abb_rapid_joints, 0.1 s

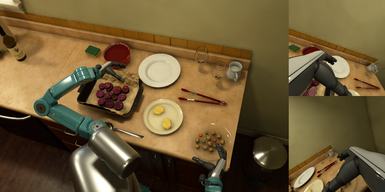R joints 76 49 -20 120 -92 71 -94, 486 -129 283, -3 92 -39, 100 2 -4, 96, tips 15 -12 123, 21 106 124, 4 105 125. L joints 88 133 -31 131 110 -65 105, 341 433 299, 71 -47 -53, -41 -88 23, 96, tips 15 12 123, 21 -106 124, 4 -106 125. Torso joints 216. Camera 192 -435 1421, 14 52 -84, 89 -43 -12
T_ROB_R: MoveAbsJ [75.5,49.1,-20.2,120.4,-92.3,70.8,-93.8], vmax, fine, tool0;
T_ROB_R: g_MoveTo 96.0;
T_ROB_R: Set_thumb [15.0,-12.0,123.1];
T_ROB_R: Set_index [21.0,105.6,124.2];
T_ROB_R: Set_middle [4.0,105.3,125.3];
T_ROB_L: MoveAbsJ [87.5,132.7,-30.5,130.9,110.2,-65.0,105.5], vmax, fine, tool0;
T_ROB_L: g_MoveTo 96.0;
T_ROB_L: Set_thumb [15.1,11.9,123.1];
T_ROB_L: Set_index [21.2,-105.6,124.3];
T_ROB_L: Set_middle [4.1,-106.2,125.3];
Set_torso [216.3];

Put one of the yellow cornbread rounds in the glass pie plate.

T_ROB_R: g_MoveTo 80.5;
T_ROB_R: Set_index [17.0,105.6,124.2];
T_ROB_R: Set_middle [5.0,55.3,105.3];
T_ROB_L: MoveAbsJ [87.5,132.7,-30.6,130.9,110.2,-65.0,105.5], vmax, fine, tool0;
